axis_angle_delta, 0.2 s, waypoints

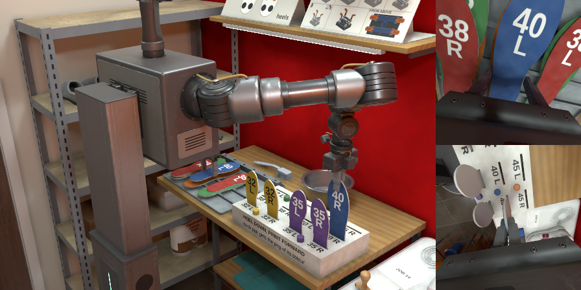R 468 -347 997, 0 1 -100, 100 -7 0, 4. L 519 366 788, 1 -1 -100, -2 -100 1, 68. Base. Camera -682 -1155 1722, 59 71 -39, 76 -65 -4

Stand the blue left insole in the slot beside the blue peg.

right position: 0.0 0.0 -1.1; rotation: 0.10 -0.97 0.20 0.1; gripper: 0.0
left position: 0.0 -1.4 2.5; rotation: -0.38 -0.75 -0.55 4.5; gripper: 6.0
base: 0.0 0.0 0.0
